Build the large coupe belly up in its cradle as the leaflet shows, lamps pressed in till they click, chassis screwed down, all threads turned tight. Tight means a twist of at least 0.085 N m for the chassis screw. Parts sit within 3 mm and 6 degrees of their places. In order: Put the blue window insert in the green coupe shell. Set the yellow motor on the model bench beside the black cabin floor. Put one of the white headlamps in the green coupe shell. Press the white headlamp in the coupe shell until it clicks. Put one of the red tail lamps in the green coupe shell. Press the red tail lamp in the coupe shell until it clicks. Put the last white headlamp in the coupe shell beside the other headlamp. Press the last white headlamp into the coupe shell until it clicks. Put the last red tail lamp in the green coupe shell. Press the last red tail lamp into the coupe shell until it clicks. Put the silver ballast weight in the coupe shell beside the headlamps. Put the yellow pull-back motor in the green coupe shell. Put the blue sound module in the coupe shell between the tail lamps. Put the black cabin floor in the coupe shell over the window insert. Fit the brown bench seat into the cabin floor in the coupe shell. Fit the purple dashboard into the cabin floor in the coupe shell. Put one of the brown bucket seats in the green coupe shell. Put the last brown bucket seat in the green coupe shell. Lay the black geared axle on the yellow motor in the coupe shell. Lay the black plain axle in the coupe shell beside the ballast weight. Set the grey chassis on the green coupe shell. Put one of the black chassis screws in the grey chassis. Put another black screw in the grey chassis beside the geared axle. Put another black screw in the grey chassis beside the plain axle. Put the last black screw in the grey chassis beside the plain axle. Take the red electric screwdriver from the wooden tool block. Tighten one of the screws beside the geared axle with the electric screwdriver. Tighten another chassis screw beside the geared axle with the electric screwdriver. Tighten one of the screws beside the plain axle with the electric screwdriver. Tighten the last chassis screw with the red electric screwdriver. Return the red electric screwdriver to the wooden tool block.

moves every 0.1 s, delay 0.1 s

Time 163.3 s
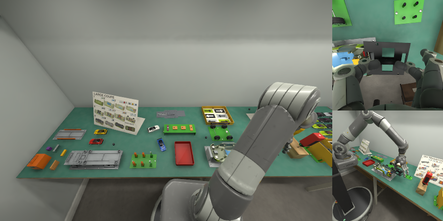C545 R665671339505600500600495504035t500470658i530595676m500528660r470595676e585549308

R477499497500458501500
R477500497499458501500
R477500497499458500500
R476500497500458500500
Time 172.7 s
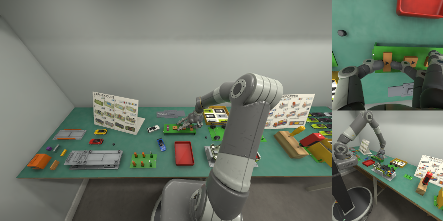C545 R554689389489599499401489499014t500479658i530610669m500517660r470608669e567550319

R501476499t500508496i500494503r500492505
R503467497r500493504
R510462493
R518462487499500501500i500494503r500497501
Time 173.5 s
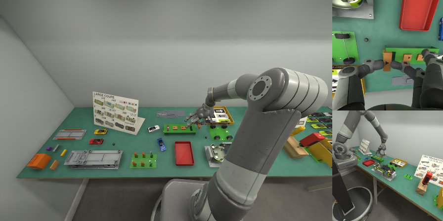C545 R569665378487599498401487499014t500480658i530596675m500517661r470596676e570537299

R550500465497500503500
R551500465497500503500
R551501464497500502500
R550501464497500502500
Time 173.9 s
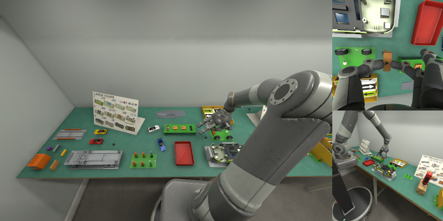C545 R591665362483598495402483499014t500480658i530595676m500517661r470595676e576536292

R549500465497500502500
R550500465497500502500
R549502466
R547505467498500501500
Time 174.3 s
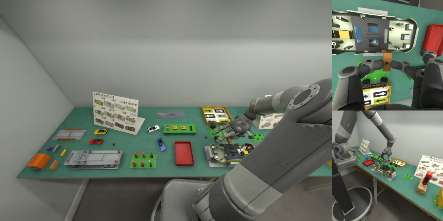C545 R613665346479597492402479500014t500480658i530595676m500517661r470595676e584538287

R538511473497500502500
R528517480
R516517489
R506512496
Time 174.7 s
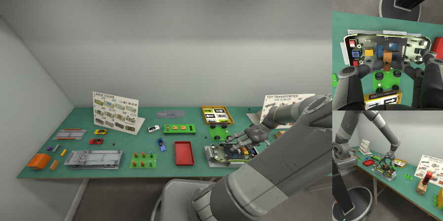C545 R628671335477597489403477500014t500480658i530595676m500517661r470595676e592543286

R501506499
hold
hold
hold
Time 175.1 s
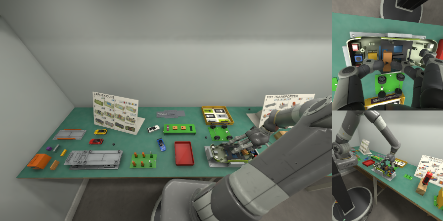C545 R629673335477597489403477500014t500480658i530595676m500517661r470595676e593543287

hold
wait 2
R499502500501500499500
R499505501501499497500
R499506500
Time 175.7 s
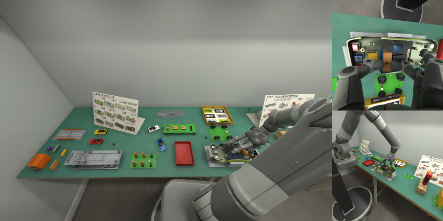C545 R629674335479597490402478500014t500480658i530595676m500517661r470595676e593543287

R499506500
R500505500
R501503501
R501501502
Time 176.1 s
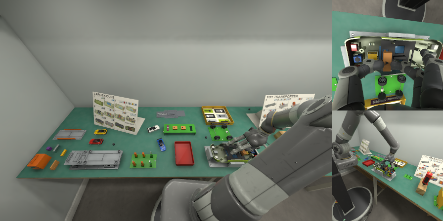C545 R629676335480597490402480499014t500480658i530595676m500517661r470595676e593543287

R501501503501500500500
R500502501502501500500
R500502499502501500500
R501502499502500500500
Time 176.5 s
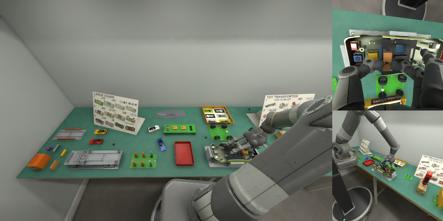C545 R629677335480598491402480500014t500480658i530595676m500517661r470595676e594544287

R501502499502500500500
hold
hold
hold
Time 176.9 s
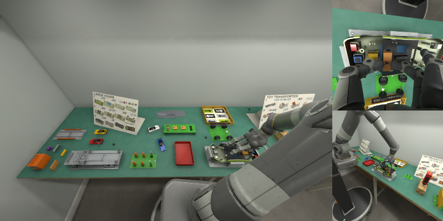C545 R630678335480598493402480499014t500480658i530595676m500517661r470595676e594543286

R500503498504500500500
R500505497508501499500
R500506497507501498500
R499507499505501498500
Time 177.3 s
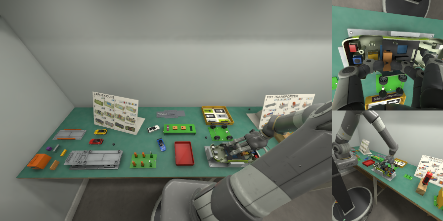C545 R630679335481598499402480499014t500480658i530595676m500517661r470595676e594543283

R499507500
R499506499501500499500
R499505500
R500504500t500506497m500490495
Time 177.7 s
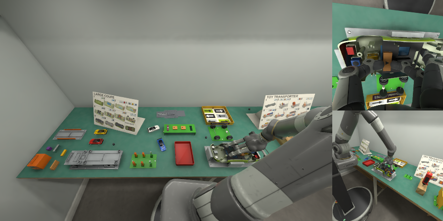C545 R629682334483598504401483498014t500480658i530595676m500517661r470595676e595543282

Rt500502499m500497498
Rt500499500m500501500
Rt500497500m500502500
Rt500496500m500503500
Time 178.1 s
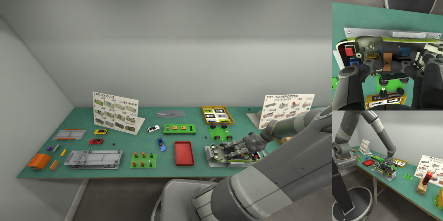C545 R629683334483598504401483498015t500480658i530595676m500518661r470595676e595543282

Rt500498500
Ri500507497m500502500r500507497
Ri500517491r500517491
Ri500517490r500517490
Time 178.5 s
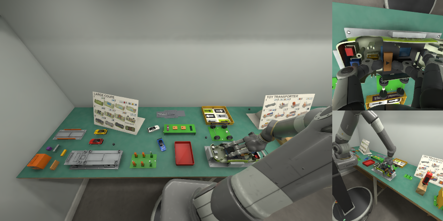C545 R629683334483598504401483498020t500477658i530597676m500520661r470599675e595543282

Ri500522486r500514491
Rr500509493
Ri500522485m500499499
Ri500524483
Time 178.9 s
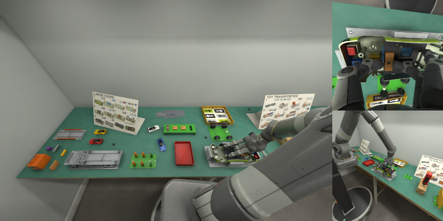C545 R630683334484599504401484498022t500477658i530601674m500522661r470616664e595543282

R495498500i500526481
R495493500i500527479m500497499
R496487501500503500500t500504500i500512489m500495500r500507494
R488482505500510500500t500503498i500501499m500495497r500505496
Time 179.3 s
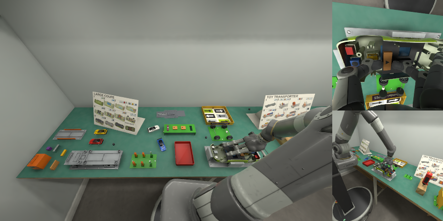C545 R629681334483599504401483499020t500477658i530625657m500520660r470618662e593541281

R476480510499517501500t500503500m500498500r500505496
R462484517499527500500t500503499i500499501m500495498r500501500
R452492521500534500500t500501501i500500499m500500502r500501499
R450497520500535500500t500502499i500500499m500497499r500499501
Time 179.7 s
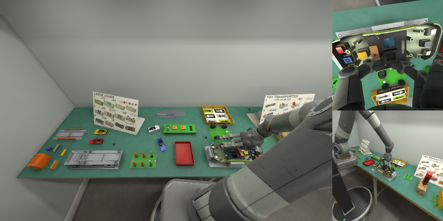C545 R619674339485599508405483525012t500480657i530624658m500516659r470624657e583536281

R453499519500534500500t500500501i500502498m500502501r500501499
R456500519500532501500i500505496
R458500518500529501500i500505496
R460499517499528501500
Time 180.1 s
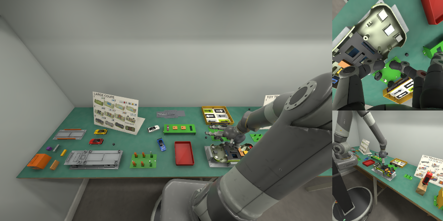C545 R598674348491599514430484570012t500481658i530622660m500516659r470624657e570531283

R462499516500528501500
R464500515500526500500
R465500515500525500500t500500499
R465500515500525500500
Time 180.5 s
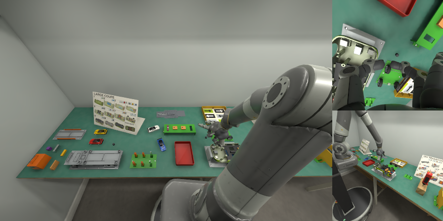C545 R581674355497599516466484593012t500481658i530624658m500517660r470625657e559529286

R465500515500525501500
R465500515500524501500
R465500515500524500500
R464500516500526500500
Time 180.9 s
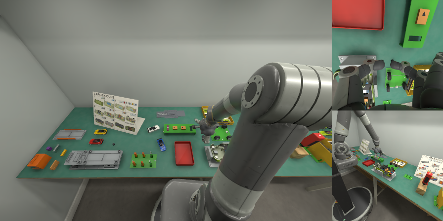C545 R563674363503599515508485599012t500481658i530623658m500517660r470625657e548530291

R463499516500527501500
R462499517500528501500
R459500518500529500500
R455500520500531500500
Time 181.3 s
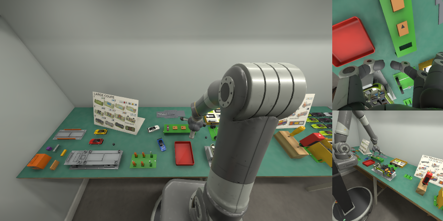C545 R547673370508599512548485586012t500481657i530623658m500517660r470625657e538532297

R453501521501534501500
R449501523501538501500
R445501524500540501500
R445505524500538501500
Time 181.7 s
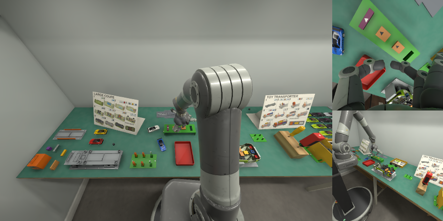C545 R525674380513599506587486548012t500481657i530623658m500517660r470625657e522539305

R451509522501534500500
R466510516501525500500
R479509509501515501500
R492505504501507501500
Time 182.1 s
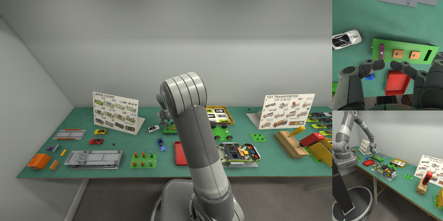C545 R507677388515599500599485504012t500481657i530623658m500517660r470625657e511547312

R498501501
hold
hold
hold
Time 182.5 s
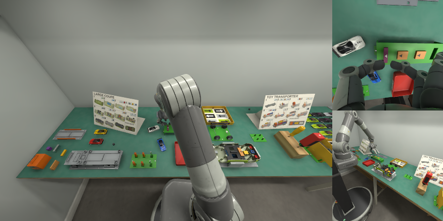C545 R505678389514599500599486501012t500481657i530623658m500517660r470625657e510548313

R500506500
R500514500
R500521500
R500524500
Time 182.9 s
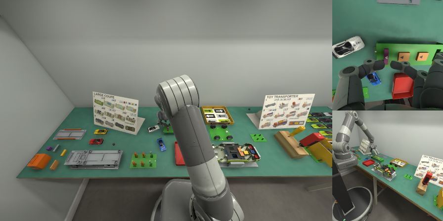C545 R505684389514599500599486501012t500481657i530623658m500517660r470625657e509550315

R501518500
R501509500
R500503499
hold
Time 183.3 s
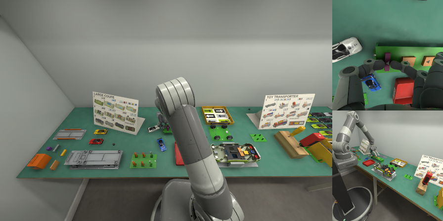C545 R505689388514599500599486501012t500481657i530623658m500517660r470625657e508553317

hold
Rt500504500m500496500
Rt500505500m500495500
hold
Rt500501500m500499500
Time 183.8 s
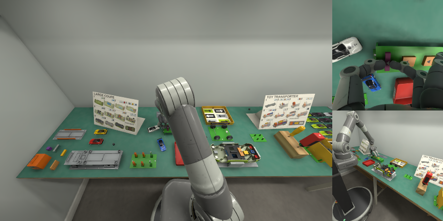C545 R505689388514599500599486501007t500484658i530623658m500514660r470625657e508553317

Rt500501499i500500499m500496498r500498502
Rt500504497i500497503m500491495r500493506
Rt500506496i500493506m500488493r500493506
Ri500492506r500492506
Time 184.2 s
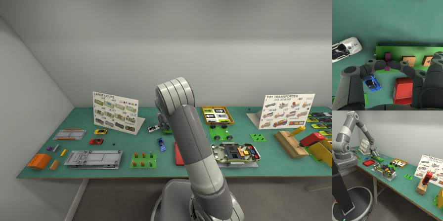C545 R505689388514599500599486501007t500484658i530619662m500514660r470620661e508553317

Rt500507496i500491506m500488493r500492506
Ri500493505r500492506
Ri500492505r500492505
R500499500i500492505r500492505
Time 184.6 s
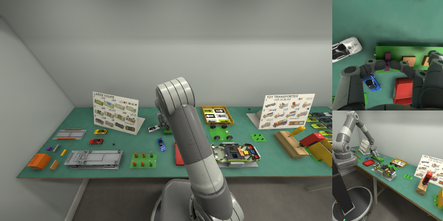C545 R505689388514599500599486501007t500484658i530609669m500514660r470610668e508553317

R500494500r500492505
R501486500i500495503r500492505
R503474499i500496502r500493504
R507466497
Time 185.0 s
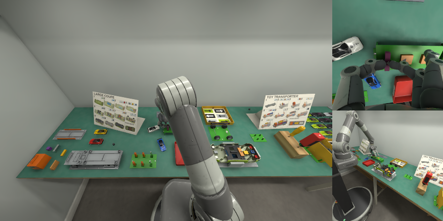C545 R506683388514599501599486501006t500484658i530601674m500514660r470600674e509549314

R516463491499500499500
R527466485498500497500i500497501r500498500
R539476479498500496500
R547488474498500495500i500497501r500498501
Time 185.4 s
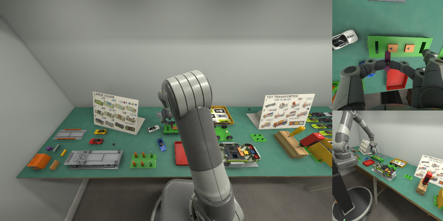C545 R517668382517599500599483501006t500484658i530598675m500514660r470597675e516540305

R553496471498500495500i500497501r500498501
R554499470498500494500
R555500470498501494500
R555500470498500494500
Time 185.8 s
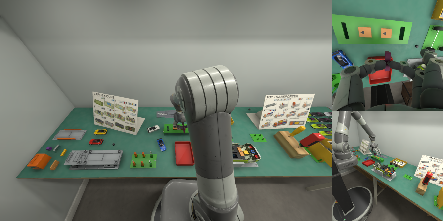C545 R541667369524597497597476501006t500484658i530595676m500514660r470595676e524534297

R555500470498500494500
R554500470498500494500
R554501470499500494500
R555501470499500494500
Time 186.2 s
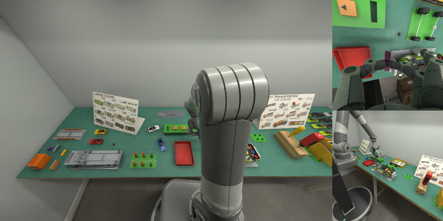C545 R565667356532595496595468502006t500484658i530595676m500514660r470595676e530531291

R555500470498500494500
R555500471498500494500
R554502471498500494500
R552504472499500494500
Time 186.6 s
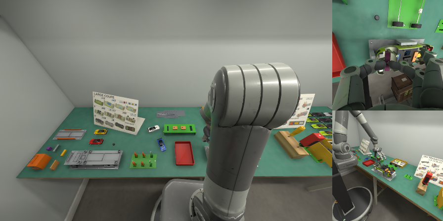C545 R587668344538592494593462503006t500484658i530595676m500514660r470595676e535529289

R544510477499500495500
R532516482499501496500
R519517490
R508514497500500498500
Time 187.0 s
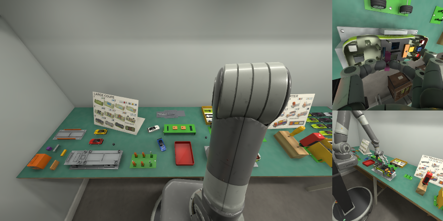C545 R604674334543590492590457503006t500484658i530595676m500514660r470595676e537531295

R502507499
hold
hold
hold
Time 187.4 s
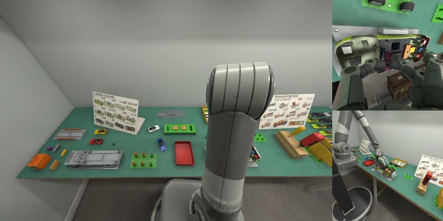C545 R605675334544589492590456503006t500484658i530595676m500514660r470595676e536533298

hold
hold
R500500500
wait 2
R499504501500500501500
R498507501500501502500
R498506501499501502500
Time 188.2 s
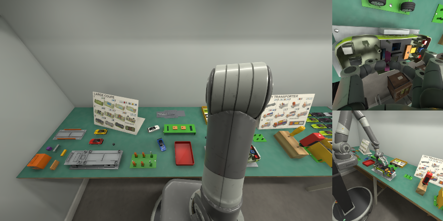C545 R604677334543590492590457502006t500484658i530595676m500514660r470595676e537533299

R500504500
R500503500
hold
R498500502
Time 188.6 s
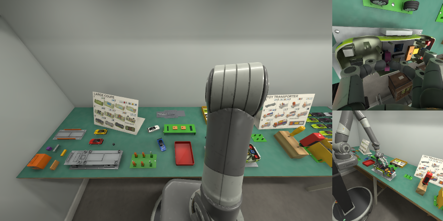C545 R604679334542590491591458503006t500484658i530595676m500514660r470595676e537534301

R497500503
R499500502500500503500
R502500500500500506500
R504500499501500510500
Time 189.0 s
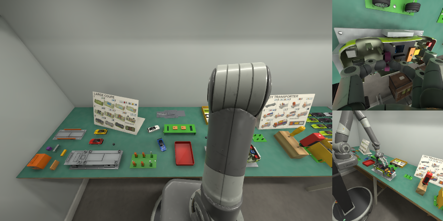C545 R604679335538592491592462503006t500484658i530595676m500513660r470595676e540533300

R504501500501500512500
R504501500501500508500
R502502500501500504500
R501504500502500501500
